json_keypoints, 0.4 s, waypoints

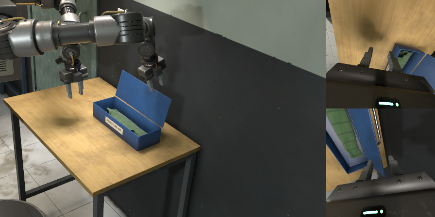R 654 -281 234, 37 4 -93, 92 10 37, 44. L 391 -48 143, 9 1 -100, 99 10 9, 43. Base. Camera -240 -1473 934, 55 69 -48, 81 -57 10
{"right": {"points": [609.5, -285.6, 345.1, 624.3, -284.1, 221.8, 683.5, -277.4, 245.7]}, "left": {"points": [380.0, -49.2, 262.0, 421.7, -44.4, 145.3, 359.6, -51.0, 139.7]}, "base": [0.0, 0.0, 0.000]}

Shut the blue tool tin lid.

{"right": {"points": [605.6, -286.0, 321.4, 620.5, -284.6, 198.1, 679.7, -277.9, 222.0]}, "left": {"points": [380.5, -49.4, 261.8, 422.0, -44.6, 145.0, 359.9, -51.1, 139.5]}, "base": [-0.2, 0.0, 0.000]}
